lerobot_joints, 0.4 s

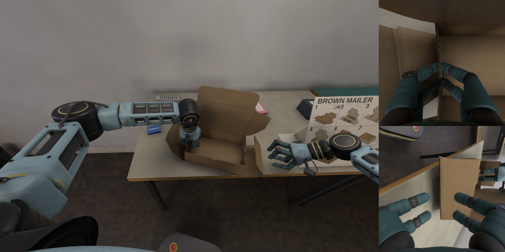R joints 63 62 -78 82 132 -66 -88, 497 -225 58, 1 77 -64, 1 64 77, 38, tips 19 -27 112, 19 27 111, -19 27 111, -19 -27 111. L joints 80 35 -91 99 -108 80 -25, 500 109 45, 17 -1 -99, -2 -100 0, 0, tips 18 5 130, 19 -8 130, -19 -7 130, -19 7 130. Torso joints 632. Base. Camera 130 19 554, 67 18 -72, 25 -97 0
{"right_j1.pos": 63.2, "right_j2.pos": 62.4, "right_j3.pos": -78.4, "right_j4.pos": 82.1, "right_j5.pos": 131.6, "right_j6.pos": -65.7, "right_j7.pos": -88.0, "right_grip.pos": 34, "right_thumb_x.pos": 18.6, "right_thumb_y.pos": -27.1, "right_thumb_z.pos": 112.3, "right_index_x.pos": 18.6, "right_index_y.pos": 27.1, "right_index_z.pos": 111.3, "right_middle_x.pos": -18.6, "right_middle_y.pos": 26.9, "right_middle_z.pos": 111.2, "right_ring_x.pos": -18.6, "right_ring_y.pos": -27.1, "right_ring_z.pos": 111.4, "left_j1.pos": 79.9, "left_j2.pos": 35.4, "left_j3.pos": -91.4, "left_j4.pos": 99.4, "left_j5.pos": -108.3, "left_j6.pos": 79.7, "left_j7.pos": -25.1, "left_grip.pos": 0, "left_thumb_x.pos": 17.8, "left_thumb_y.pos": 5.0, "left_thumb_z.pos": 130.1, "left_index_x.pos": 18.6, "left_index_y.pos": -8.3, "left_index_z.pos": 129.6, "left_middle_x.pos": -18.6, "left_middle_y.pos": -7.0, "left_middle_z.pos": 129.9, "left_ring_x.pos": -18.6, "left_ring_y.pos": 6.7, "left_ring_z.pos": 129.9, "t1.pos": 632.3, "forward.pos": 0.0, "left.pos": 0.0, "turn_left.pos": 0.0}

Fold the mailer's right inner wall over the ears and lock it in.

{"right_j1.pos": 59.8, "right_j2.pos": 61.8, "right_j3.pos": -75.6, "right_j4.pos": 78.3, "right_j5.pos": 139.1, "right_j6.pos": -68.2, "right_j7.pos": -93.9, "right_grip.pos": 60, "right_thumb_x.pos": 18.6, "right_thumb_y.pos": -43.6, "right_thumb_z.pos": 131.6, "right_index_x.pos": 18.6, "right_index_y.pos": 41.1, "right_index_z.pos": 130.3, "right_middle_x.pos": -18.6, "right_middle_y.pos": 40.9, "right_middle_z.pos": 130.2, "right_ring_x.pos": -18.6, "right_ring_y.pos": -41.1, "right_ring_z.pos": 130.4, "left_j1.pos": 79.5, "left_j2.pos": 35.2, "left_j3.pos": -91.6, "left_j4.pos": 98.9, "left_j5.pos": -108.5, "left_j6.pos": 79.4, "left_j7.pos": -25.3, "left_grip.pos": 0, "left_thumb_x.pos": 17.4, "left_thumb_y.pos": -8.8, "left_thumb_z.pos": 123.1, "left_index_x.pos": 18.6, "left_index_y.pos": 8.8, "left_index_z.pos": 121.3, "left_middle_x.pos": -18.6, "left_middle_y.pos": 10.1, "left_middle_z.pos": 120.9, "left_ring_x.pos": -18.6, "left_ring_y.pos": -8.6, "left_ring_z.pos": 122.9, "t1.pos": 632.0, "forward.pos": 0.1, "left.pos": -0.1, "turn_left.pos": 0.0}
